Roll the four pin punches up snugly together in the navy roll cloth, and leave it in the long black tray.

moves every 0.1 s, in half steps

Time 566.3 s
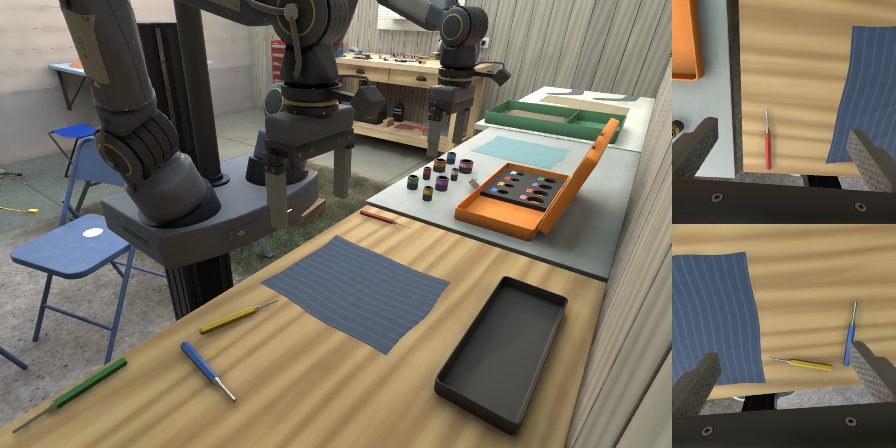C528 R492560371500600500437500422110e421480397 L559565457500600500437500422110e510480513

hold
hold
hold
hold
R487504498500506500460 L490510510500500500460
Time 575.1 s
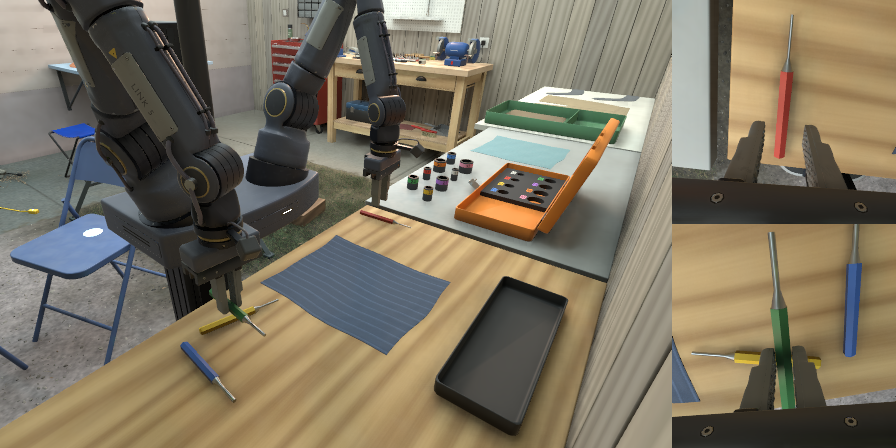C528 R460608380500600500435500424014e421483392 L530610487500600500444500417032e512481515

R578498548500430500500
R578498548501430498500
R578498548501428498500
R578498548500430500500
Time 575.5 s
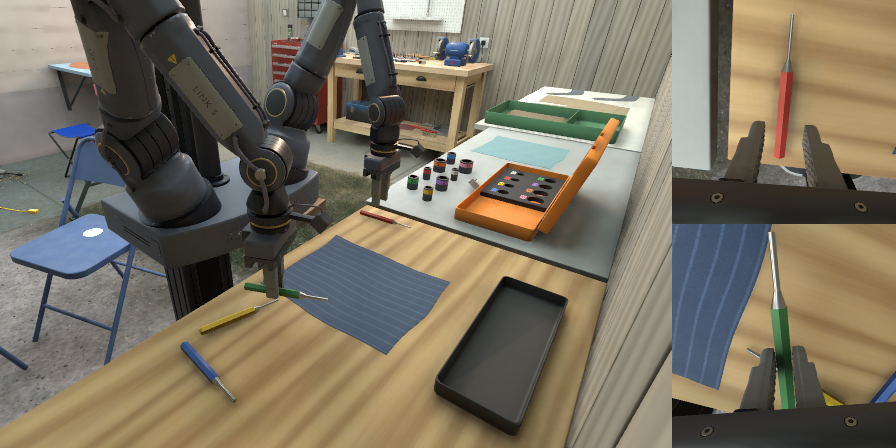C528 R477608390500600500483500401014e431486391 L530610487500600500444500417032e512481515

R581498548500428500500
R580498547501428498500
R578498548500428497500
R578498548498430499500
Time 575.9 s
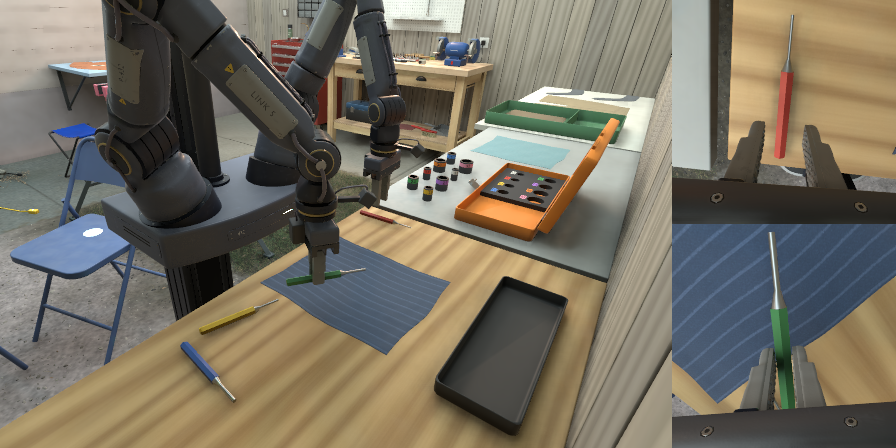C528 R494608401500600500536500407014e443492390 L530610487500600500444500417032e512481515

R578500548500430500500
R574506545501434498500
R552528530501452498500e550544492
R529548518500472500500e545544492
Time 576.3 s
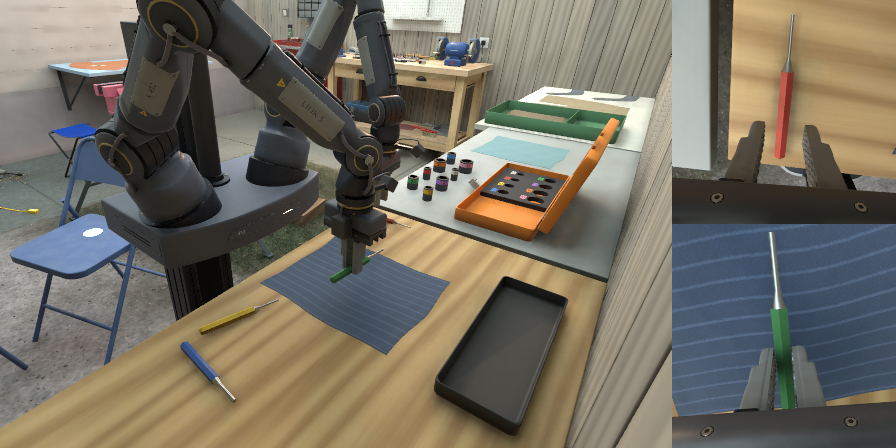C528 R510611410500600500574500433014e455500390 L530610487500600500444500417032e512481515

R508550506
R500540503
R498518499500500497500
R498504499
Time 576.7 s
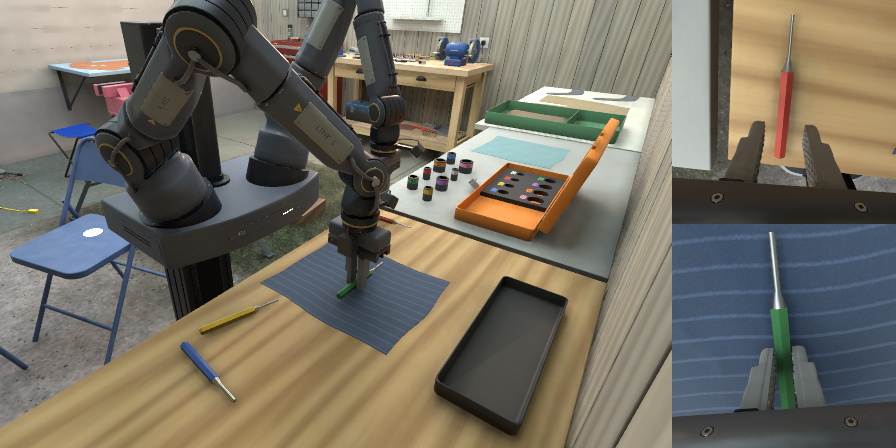C528 R511620411500600500577500437014e460505390 L530610487500600500444500417032e511481516

hold
hold
R497498500
hold
R496498499
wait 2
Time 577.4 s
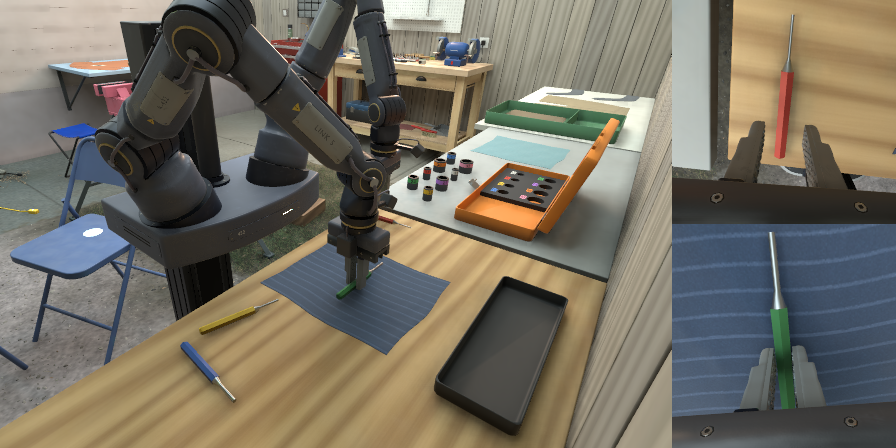C528 R511620410500600500577500437014e460505389 L530610487500600500444500417032e511481516

hold
R497504500 L498510499
R497508500 L500524500
R497510500 L501540498
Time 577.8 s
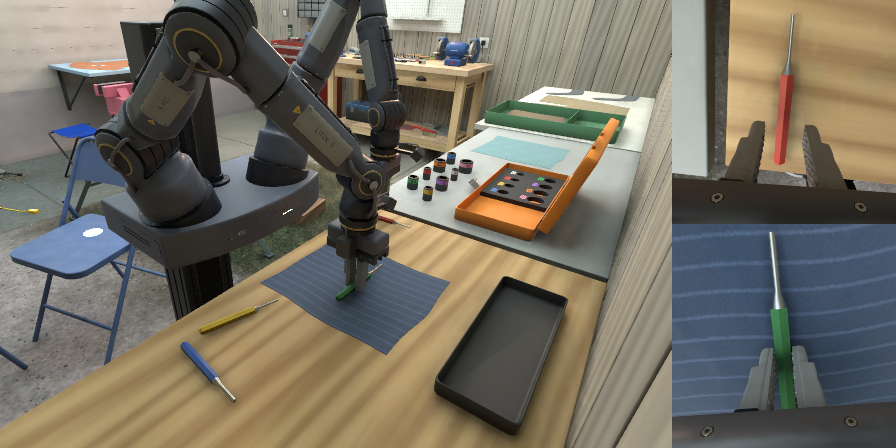C528 R511621410500600500577500437014e460506389 L530614487500600500444500417032e514482513

R497510500502500501510 L501546498
R497506500502500501505 L500542500
R497502500500500500500 L500532500500500500478
L498516499
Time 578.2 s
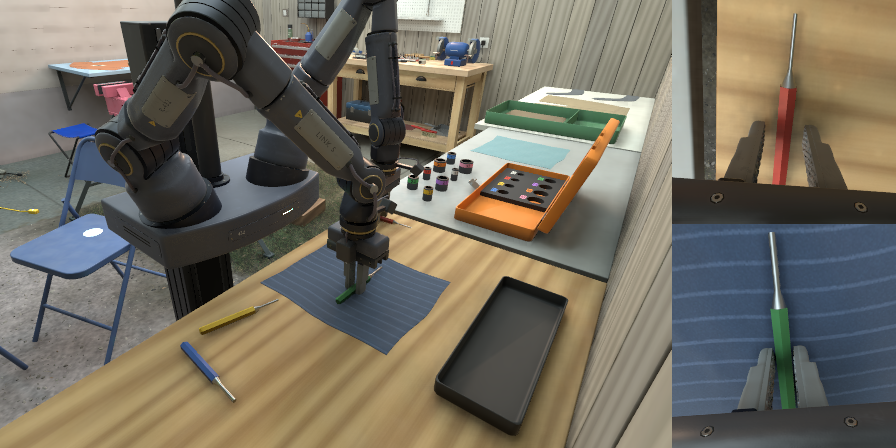C528 R511622410500600500577500437023e461507389 L531622486499600500443500418032e521488504

R497498500 L497504500
hold
hold
hold
R500496500
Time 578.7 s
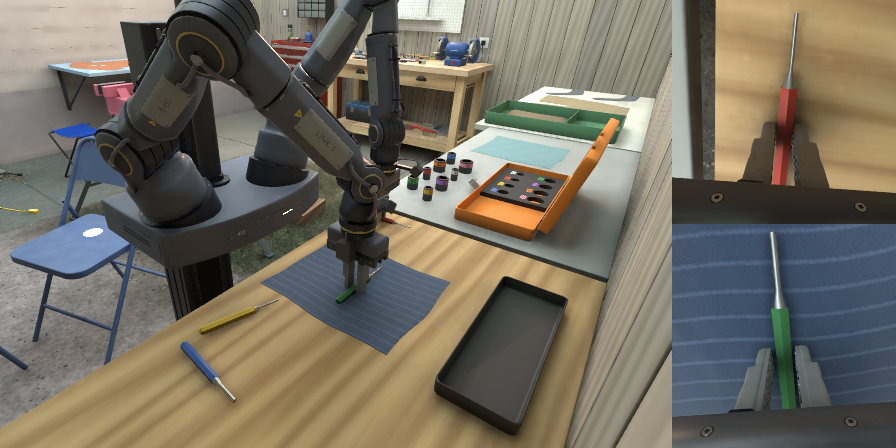C528 R511622410500600500577500437019e461507389 L531623487500600500444500417014e522488504

R499484502 L498498499500500500495
R497468500 L498496499
R496446499 L497484500
R489434492500506500513 L497468500
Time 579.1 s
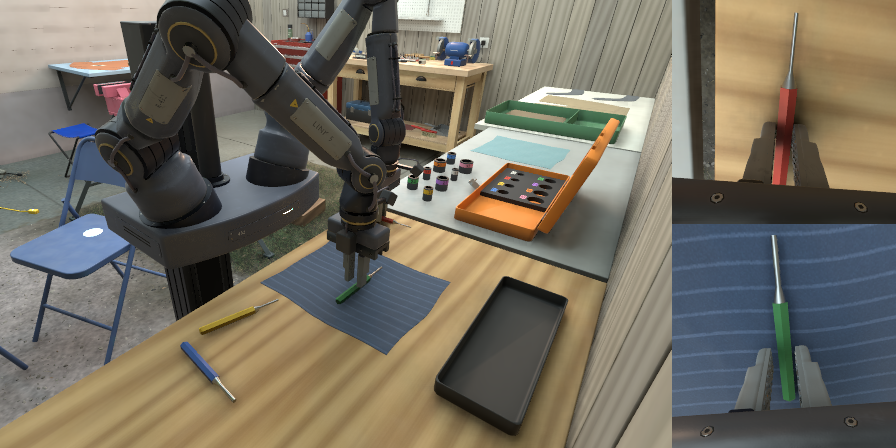C528 R511616410500600500577500437019e458503389 L531622486499600500443500418014e521487505

R462446471500528500500 L497444493498496499500
R433470450500550500500 L494432481498490499500
R416486438500562500500 L488446447500472500500
R413494433500566500500 L484470415502456501500
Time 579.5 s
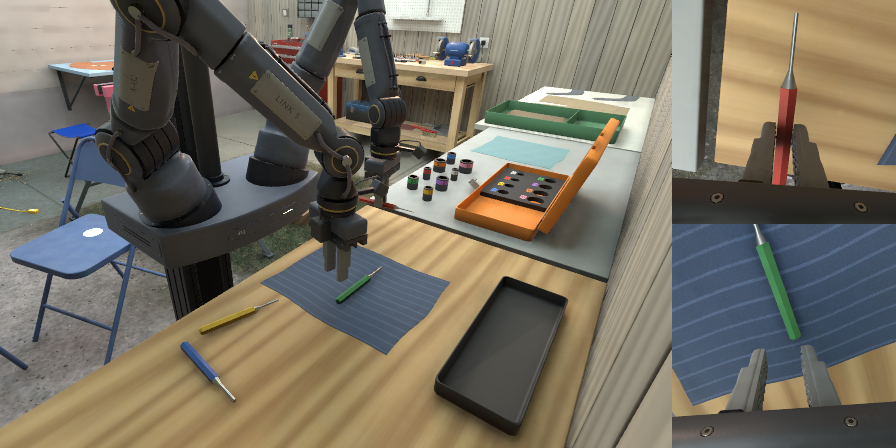C528 R499608401500600500553500416032e444494388 L530610481500600499452499412014e512481512

R414498431500566500500 L481490398502448501500
R414498431500568500500 L481496396500446500500
R413498433500568500500 L480498397498444499500
R411498435502566501500 L480498397498444499500
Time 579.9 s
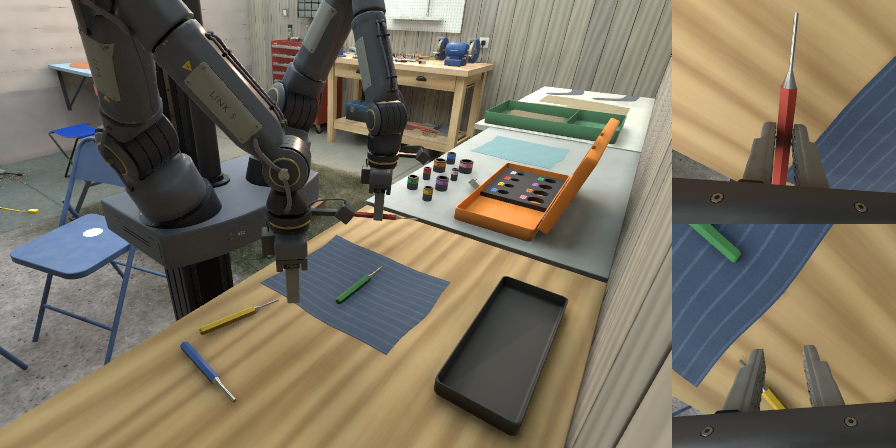C528 R480608386501600500506500400032e430488387 L526609459500600501490500400014e510482495

R413498433500564503500 L481498398498446499500
R413498433499566502500 L481498396498446499500
R414498434500566500500 L481498398500446500500
R416498438500564500500 L481498398500446500500
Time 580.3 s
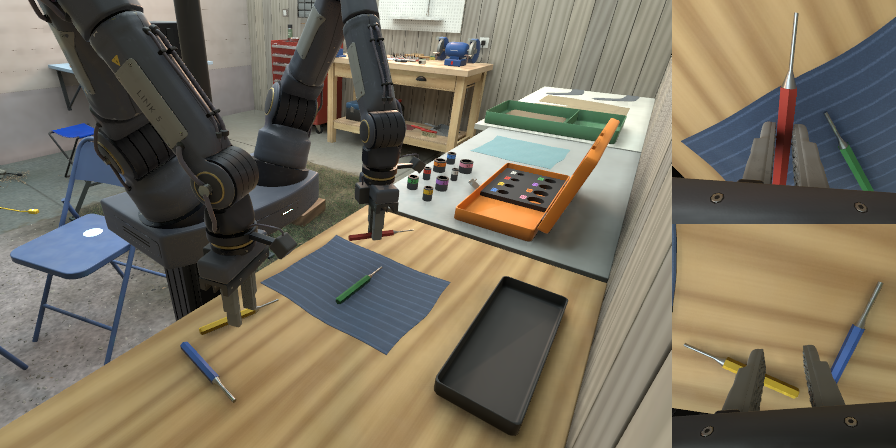C528 R462608372500600501457501410032e419485387 L522609436500600501531501405014e505486478

R425506444499556502500 L481498398498446499500
R439516454499546502500 L483498400498446499500e473528434
R465526473500528500500 L483502402498446499500
R487530491 L484510408497450500500
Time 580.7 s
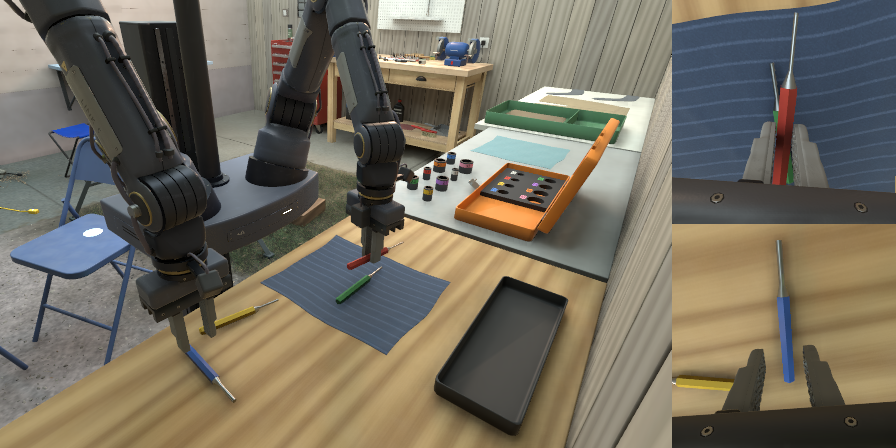C528 R449611362500600501430501429032e415486386 L518609415500600501566501425014e499492463

R497520500 L488530437497466500500
L495546472500484500500
L499546494498494499500
L502536501
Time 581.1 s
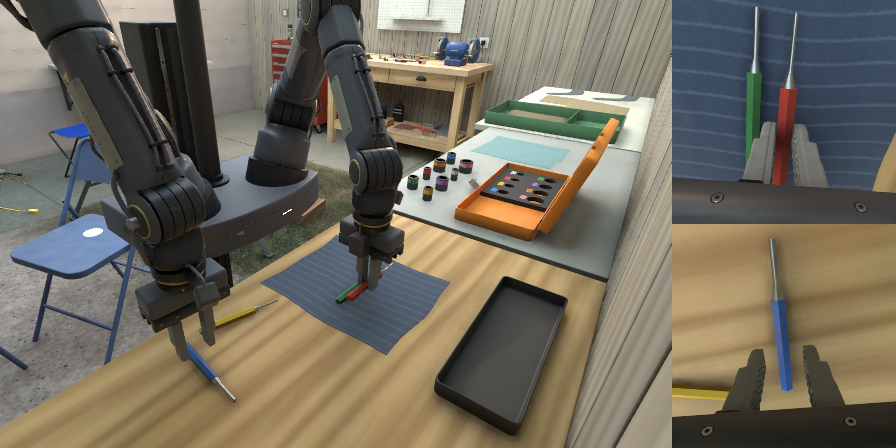C528 R449614361500600501429501429032e416487384 L516617405500600500577500437014e497500453

R500498503 L500518503
hold
hold
hold
hold
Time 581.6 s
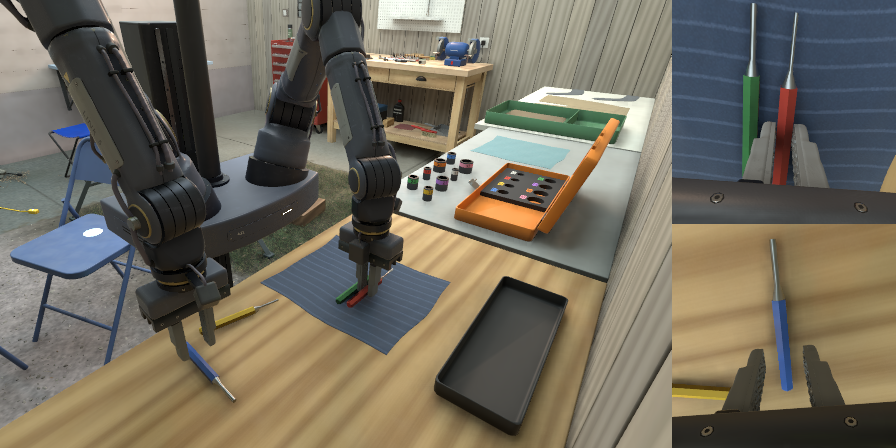C528 R449614361500600501430501429032e416487384 L516620405500600500577500437014e497501452

hold
R502498504
hold
L500498503
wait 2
R499506504 L499502504
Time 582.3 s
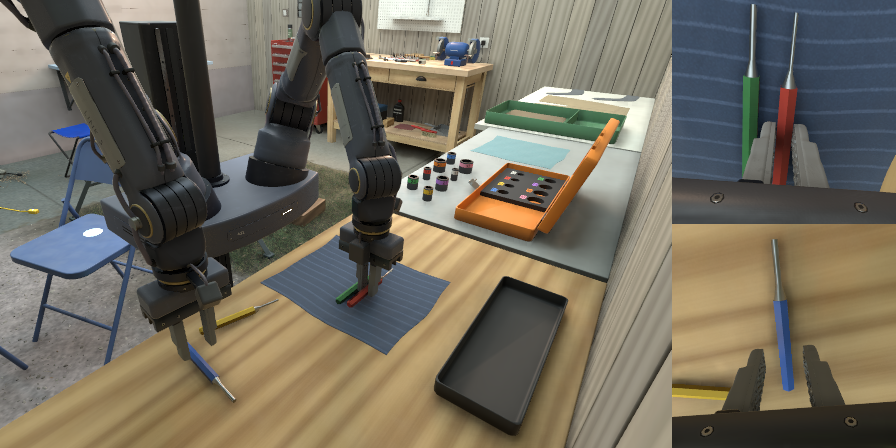C528 R449614362500600501430501429032e416487384 L517620405500600500577500437014e497501452

R499516504 L501506506
R499528504497500500500 L502510504
R499534502 L500510503502500501510
R499530502 L499506502500500503505
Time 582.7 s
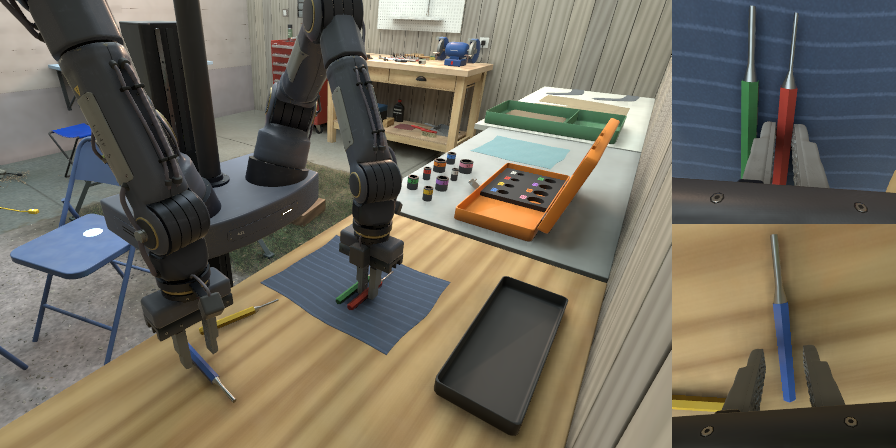C528 R449618362500600500430500429032e420490381 L517622406500600500577500437014e498502451

R499520502500500500478
R499510504 L500498503
hold
hold
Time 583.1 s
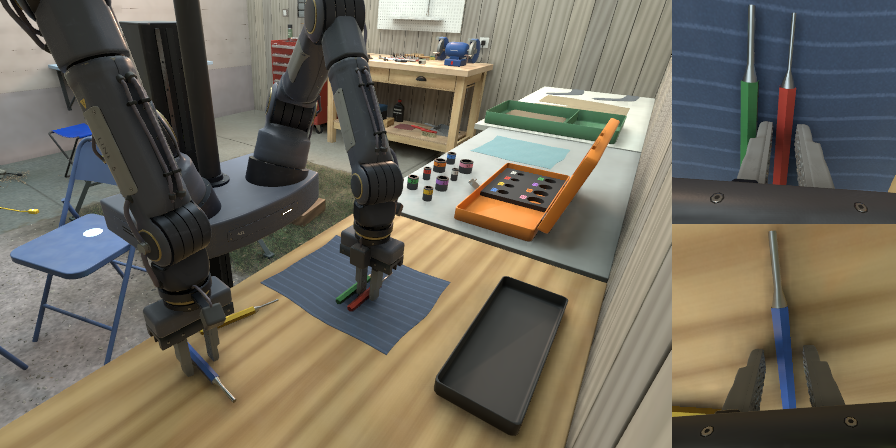C528 R449623362500600500430500429028e422492379 L517622406499600500577501437019e498502451

hold
hold
L499496502
R499498502500500500495 L499484502
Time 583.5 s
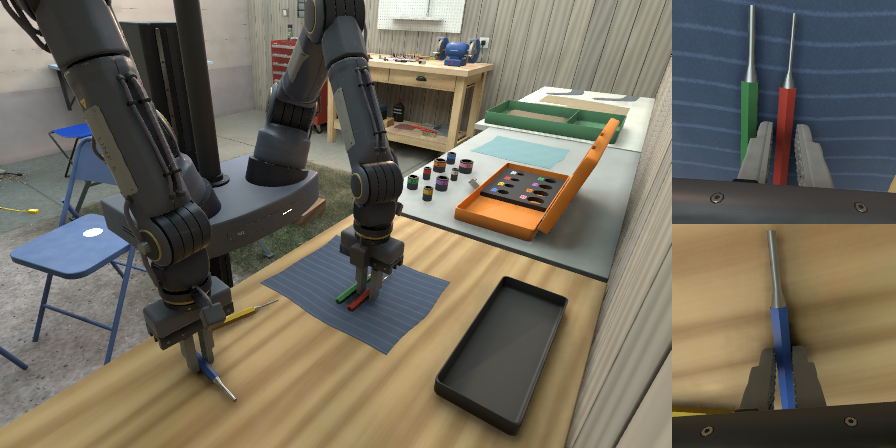C528 R449622362500600500430500429014e422492379 L517622406499600500577501437019e498502451

R499496502 L500468503
R500484503 L502448504
R500468503 L504436508498508499503
R503448507498496499500 L512444521498532499500
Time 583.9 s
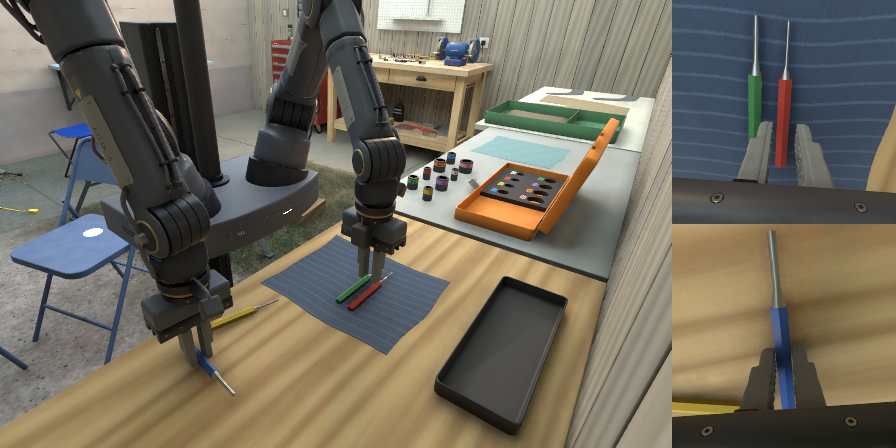C528 R449618362500600500430500429014e420490381 L517611407500600500574500432019e497496456

R512434514498490499500 L522460535500554500500
R534446534499472502500 L527474541500566500500
R558466556499452502500 L528484544500570500500
R572484568500440500500e524500505 L529490542500570500500
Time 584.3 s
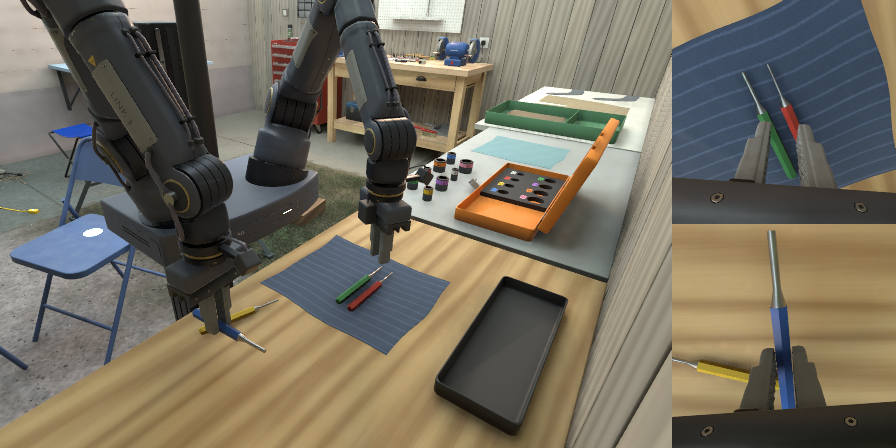C528 R458609370500600499450499413014e417485388 L523606415500600500533500406022e504492466

R574494572500436500500 L529490542500570500500
R572498571500438500500 L526490543501568498500
R574498575501436498500 L528490544501570498500
R572496571501438498500 L527490541500568500500
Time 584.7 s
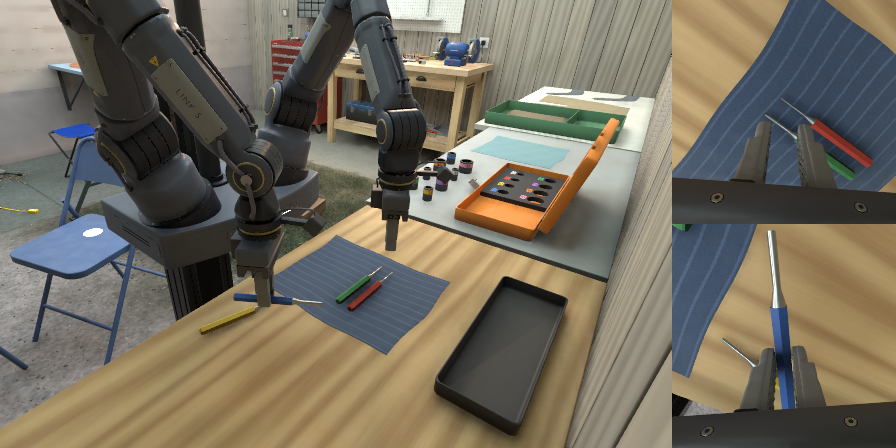C528 R474608386500600500496500400014e426486388 L529604424500600500482500402022e511490475

R572498571500438500500 L527488541500568500500
R572498571500438500500 L527488541500568500500
R572498571500438500500 L526490543502568501500
R574496572501438498500 L526490543502568501500e530504548
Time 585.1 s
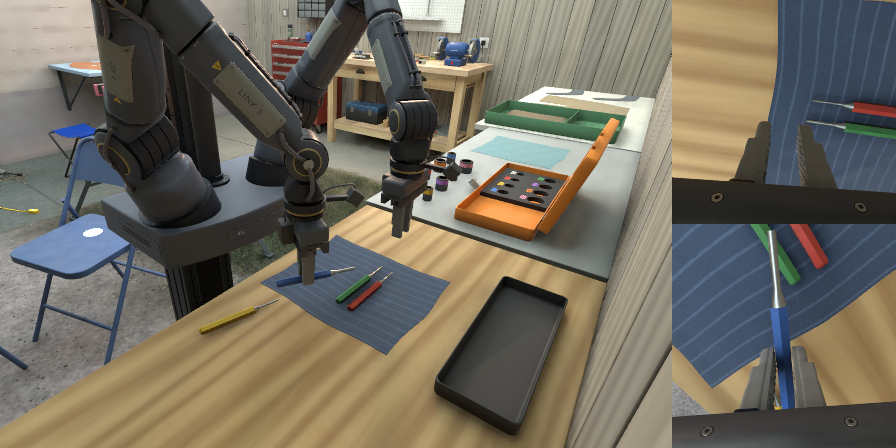C528 R490608401500600499541500409014e438490389 L535602433500600500437500423022e517489485

R572498571501438498500 L527490541500570500500e527502549
R567504567500440500500 L527490541500570500500e522502545
R560512560500446500500 L525490540500568500500
R541530539501466498500 L525490540500568500500
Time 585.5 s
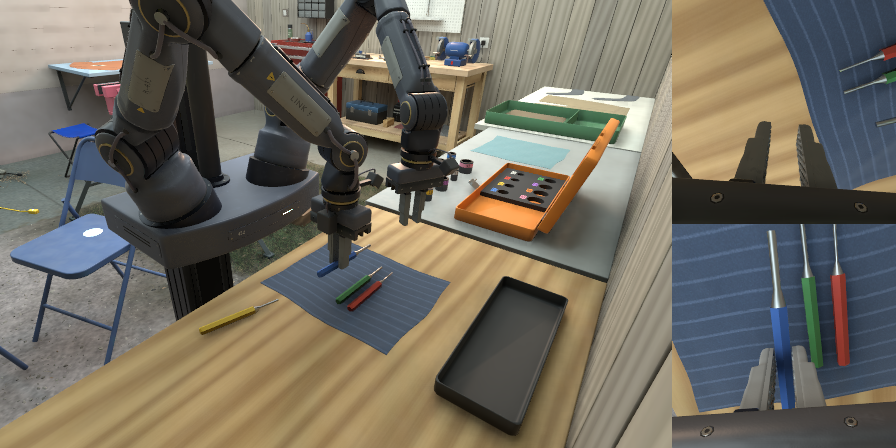C528 R504610414500600500575500434014e451496391 L541600441500600500407500464022e522489495

R519546518501484498500 L525488540500570500500
R504546505 L525488540500568500500
R499534502 L525490540500568500500
R497516500498500499500 L526490543500570500500
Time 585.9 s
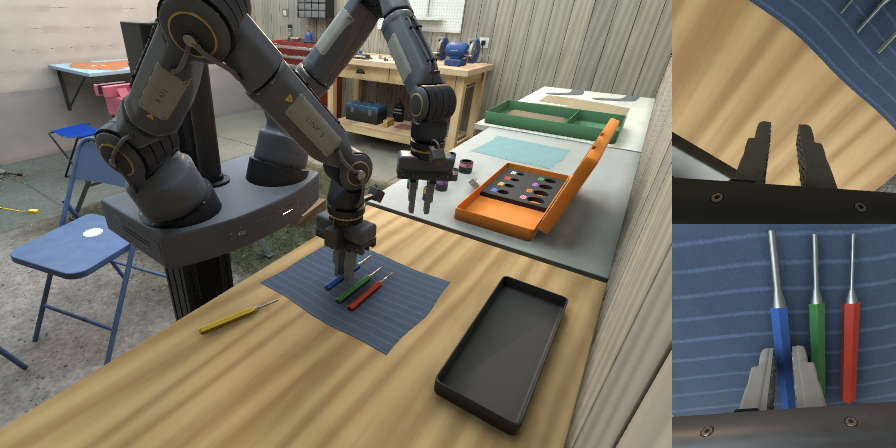C528 R505619416500600500577500437014e458502392 L547598450500600500401500514022e524489505

R497504500 L525488540500568500500
L525488537500564497500
L521490532500556497500
L514494525500544500500
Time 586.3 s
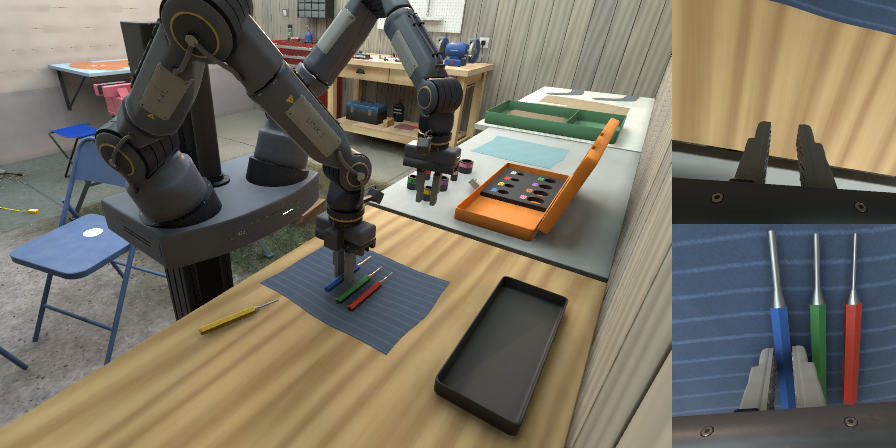C528 R505619416500600500578499437014e459502392 L553596458501600500417501556022e524489513

L508496516500528500500
L504496508500514500500
hold
hold
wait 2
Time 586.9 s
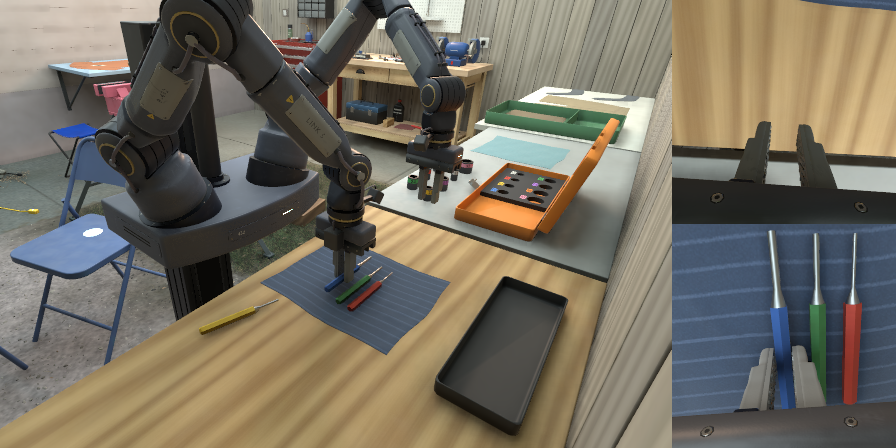C528 R505619415500600500577499437014e459502392 L554596459500600500422500563022e524490515

hold
R497498498 L494500498
hold
hold
hold
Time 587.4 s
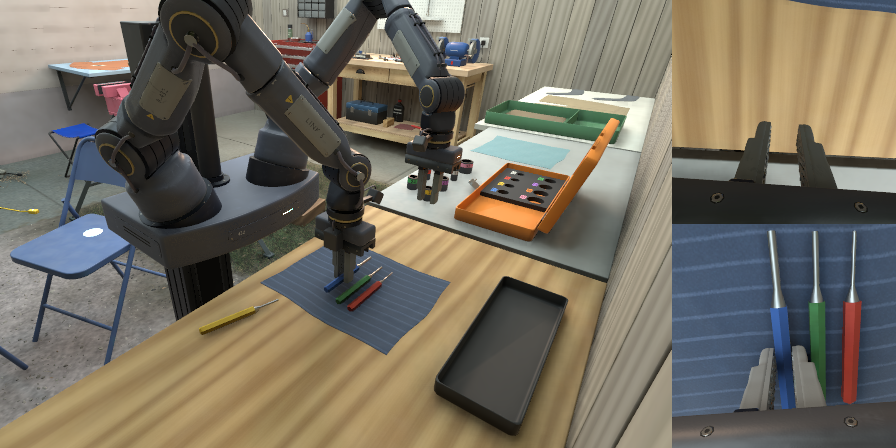C528 R505619415500600500577499437014e459502392 L553596459500600500422500563022e524490515

R497504500
R497510500
R497512500502500501500
R498510499502500501510
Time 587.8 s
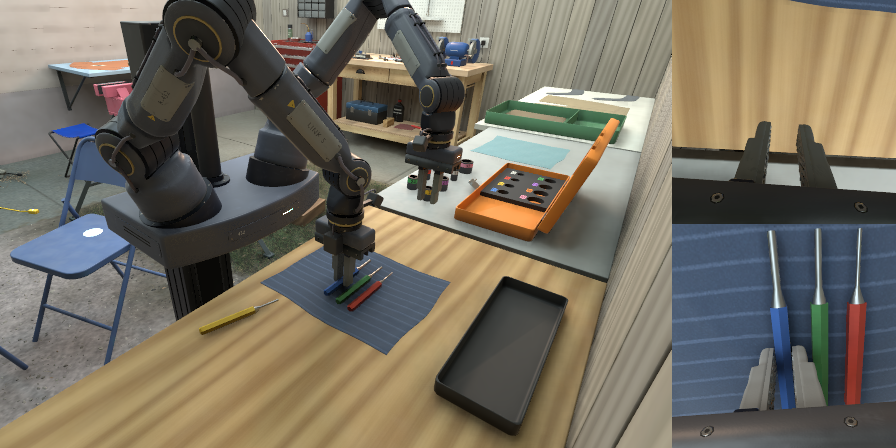C528 R505622415500600500577500437014e460503392 L553596459500600500422500563022e524490515

R498506499500500500505
hold
hold
hold
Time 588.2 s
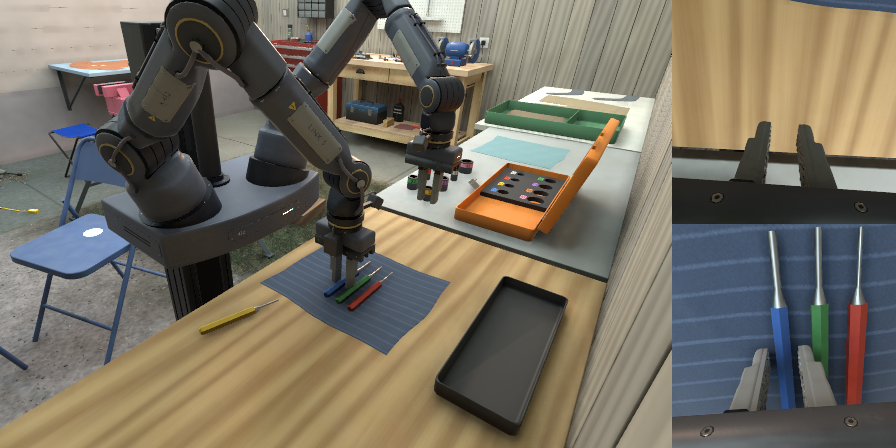C528 R505622415500600500578500437020e460504392 L553596459500600500422500563022e524490515

L498498499
R497496500
R497486500
R497472500
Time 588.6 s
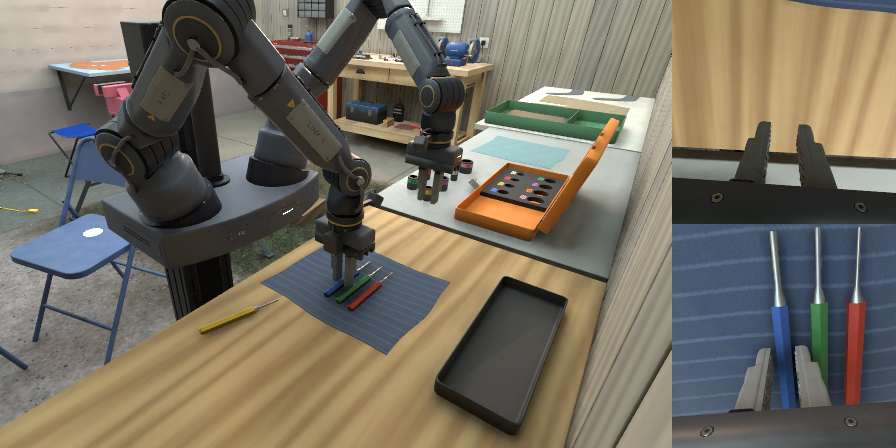C528 R505621415500600500578500437019e459503392 L553596459500600500422500563022e525490514

R497454500
R492444497500502500513
R470446484500504500500
R443458469500508500500
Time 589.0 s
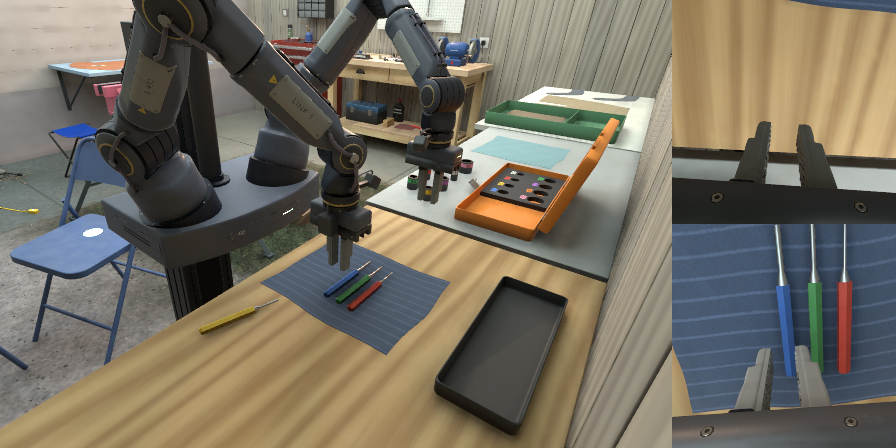C528 R503611414500600500577500436019e452497391 L554596459500600500422500563022e525490514

R422476457500512500500
R413492453500514500500
R413498453500512500500
R413498453500512500500
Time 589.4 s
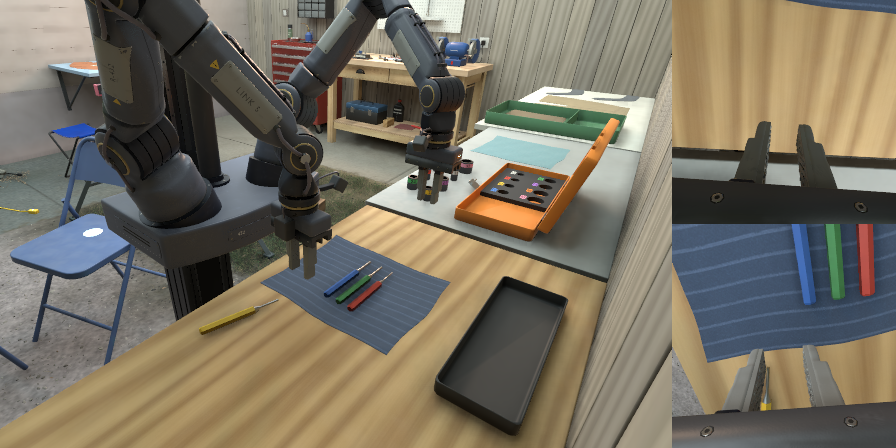C528 R485608404500600500570500429032e436490388 L553596458500600500422500563022e525490514

R413498453502514501500
R410498451502514501500
R412496452500514500500
R413498453499512502500
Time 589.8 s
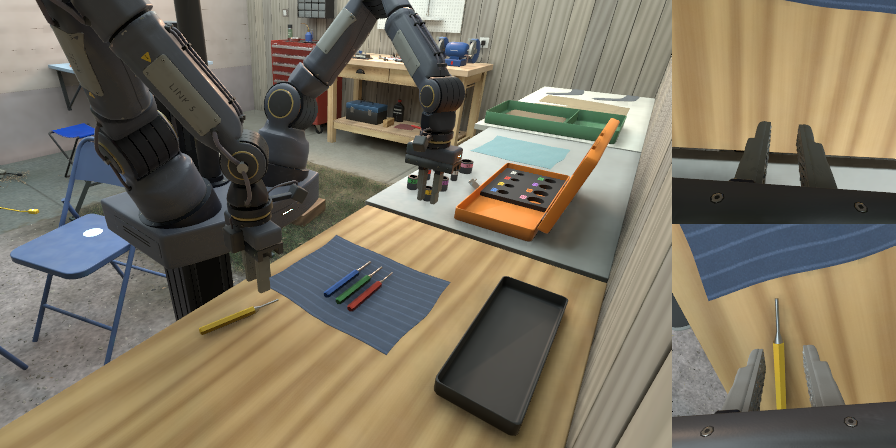C528 R464607392501600501562500421032e420486388 L553596458500600500422500563022e525490514

R426510462499510502500
R443522469500508500500
R468526482
R489526495
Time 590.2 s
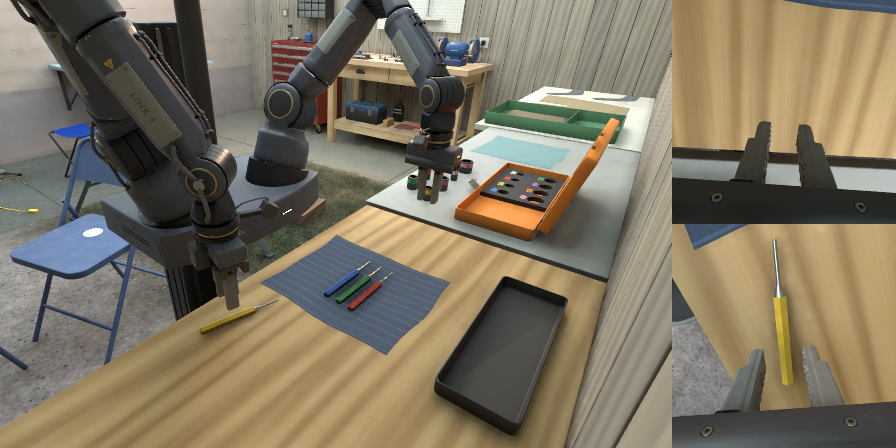C528 R455611387500600501558500419032e414485387 L553596458500600500422500563022e525490514

R499516502
hold
hold
hold
R499508502e507508490
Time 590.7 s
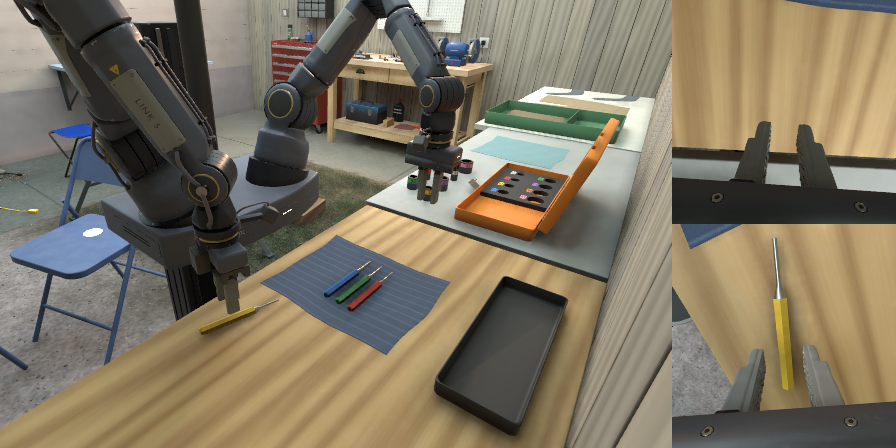C528 R455613387500600501558500419032e416486386 L553596458500600500422500563022e525490514

R499518502500502500500e516512484
R497530500e530516482
R499536502497502500500e540518485
R498532503e538518488
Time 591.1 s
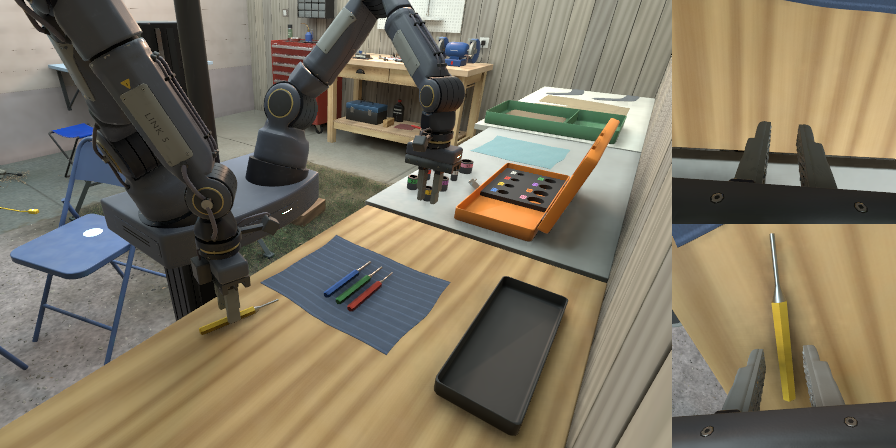C528 R455618387500600501557500418032e422490382 L553596458500600500422500563022e525490514

R498522503e527512492
R499510502e515506496
Re506502499
hold
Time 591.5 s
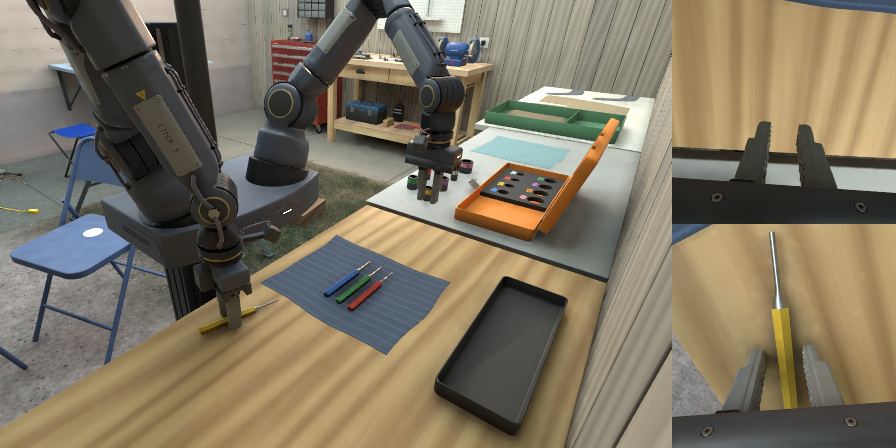C528 R455623387500600500557500418032e426491381 L553596458500600500422500563022e525490514

R497500500500500500478
hold
hold
R500498500
hold
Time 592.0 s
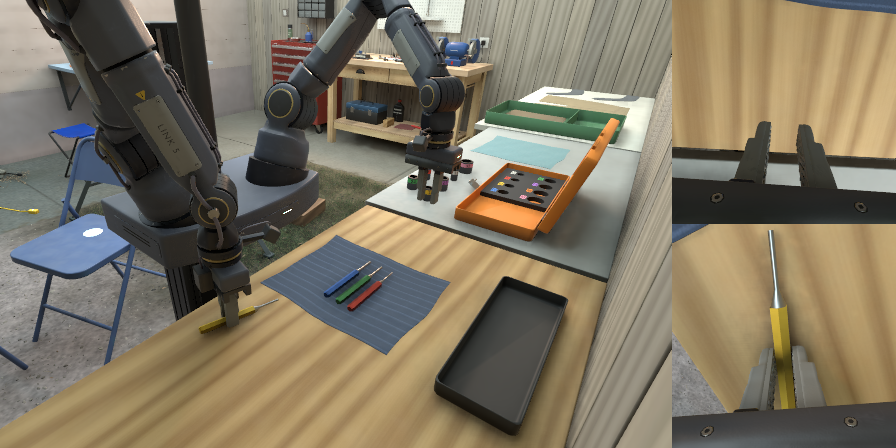C528 R454623387500600500557500418014e426491381 L553596458500600500422500563022e525490514

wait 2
R499498502500500500495
R499496502
R499486502
R499470502
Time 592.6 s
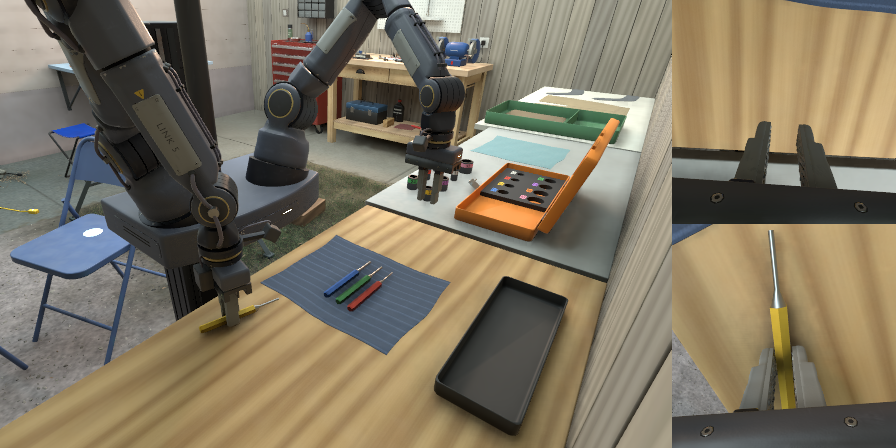C528 R455622387499600500557500418014e425491381 L553596458500600500422500563022e525490514

R503448502
R514434508501498498500
R542448520500494500500
R573468532500490500500
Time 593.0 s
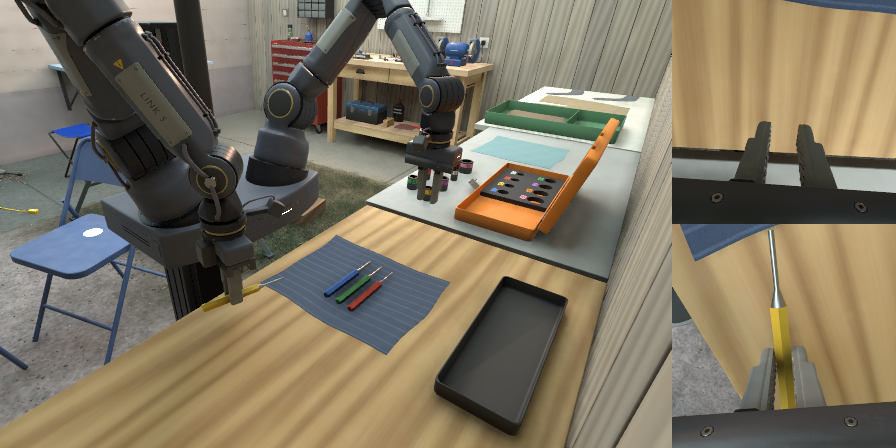C528 R459610389500600500559500419014e417486386 L553596458500600500422500563022e525490514

R591486538500488500500
R594494540500486500500
R593498542500486500500
R595498543501486498500
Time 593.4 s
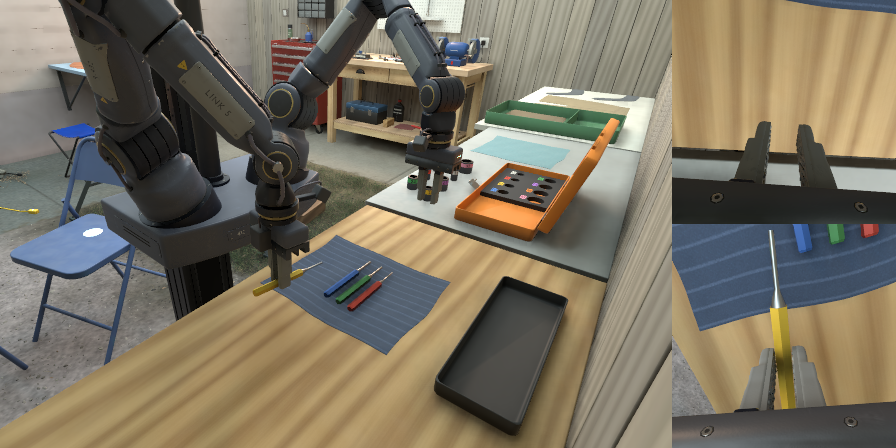C528 R476609396499600500566500424014e431489386 L553596458500600500422500563022e525490514

R593498539500488497500
R593496539500488497500
R596496541500486500500
R590500539500486500500
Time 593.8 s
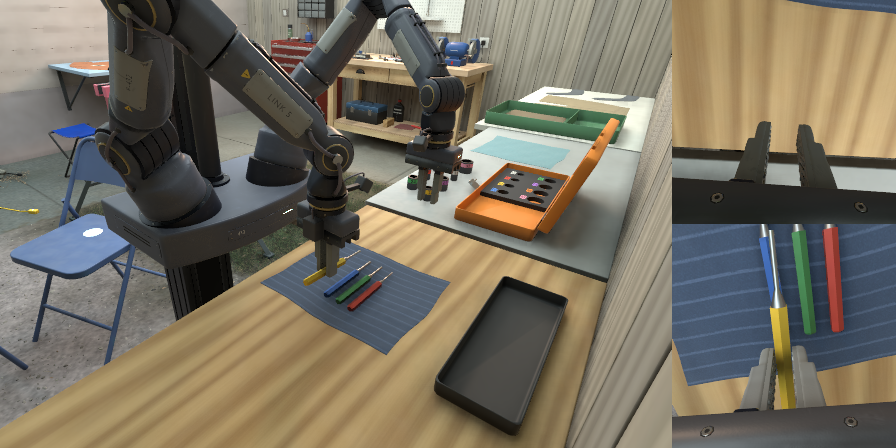C528 R497608405500600500572500431014e446495388 L553596458500600500422500563022e525490514

R571516531501490498500
R547532521500494497500
R521538508
R506532502500498500500
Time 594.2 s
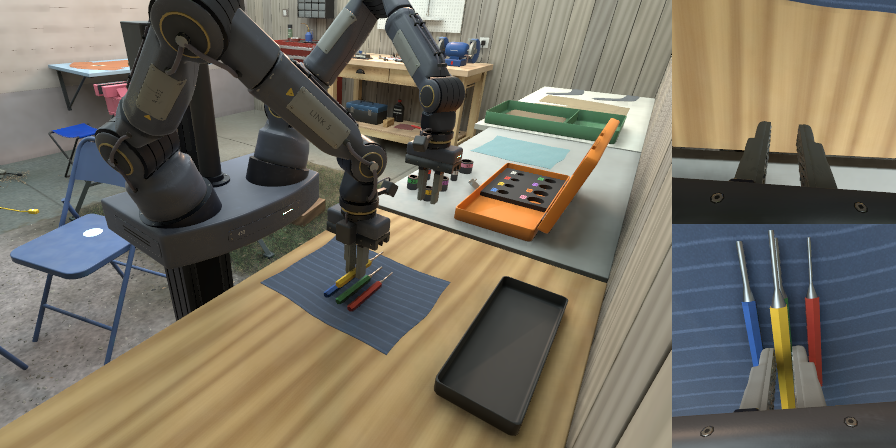C528 R511614410500600499577500436014e457502390 L553596459500600500422500563022e525490514

R498518499
hold
hold
hold
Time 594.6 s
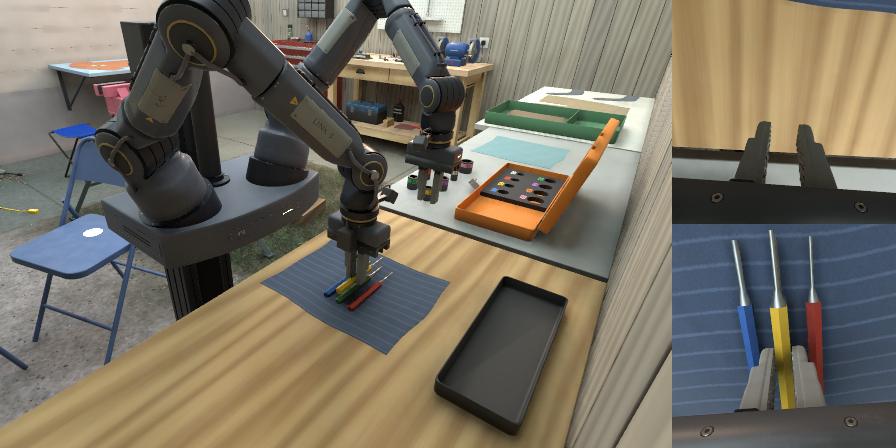C528 R511617410500600500577500436014e458504390 L553596459500600500422500563022e525490514

R497502500
R497506500
R497510500
R497510500500500497540
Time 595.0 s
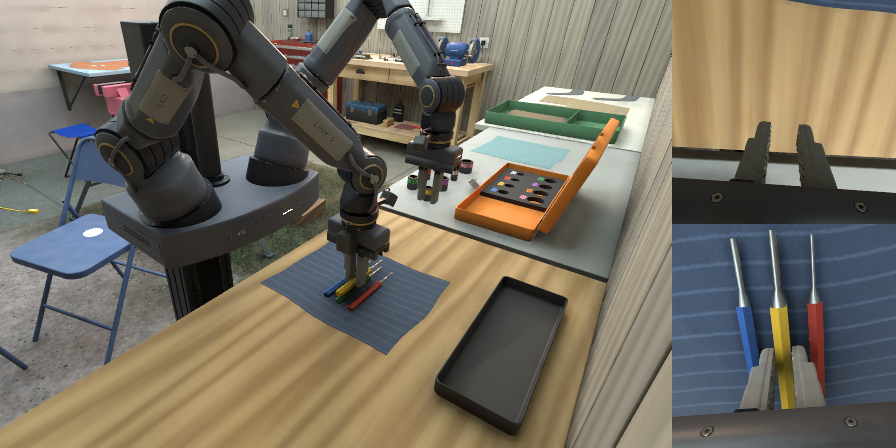C528 R511618410500600500577500436014e459504389 L553596459500600500422500563022e525490514

R497504500500500497540
R497500500500500500540
R500498500500500500540
R500498500500500500540
